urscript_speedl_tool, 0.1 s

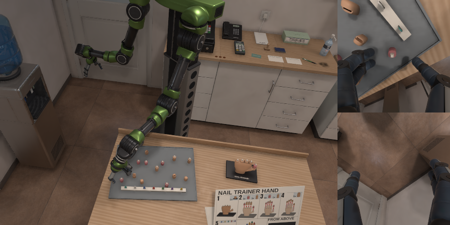R -530 1319 1740, 0 100 0, -72 0 -69, 126, tips 0 -75 146, 12 74 147, -12 74 147. L -181 1262 749, 0 100 0, -74 1 -67, 69, tips 0 44 146, 12 -43 146, -12 -42 146. Base. Camera 2182, 4 71 70, 100 -6 0

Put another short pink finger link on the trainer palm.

speedl(in_tool([0.000, 0.000, 0.000, 0.00, 0.00, 0.00]), a=5) # right
rq_move(0) # right
set_thumb([0.000, 0.000, 0.000]) # right
set_index([0.000, 0.000, 0.000]) # right
set_middle([0.000, 0.000, 0.000]) # right
speedl(in_tool([-0.002, 0.000, 0.019, 0.00, 0.00, 0.00]), a=5) # left
rq_move(118) # left
set_thumb([0.000, -0.014, 0.003]) # left
set_index([0.000, 0.020, 0.000]) # left
set_middle([0.000, 0.017, 0.002]) # left
set_base([0.000, 0.000, 0.00])
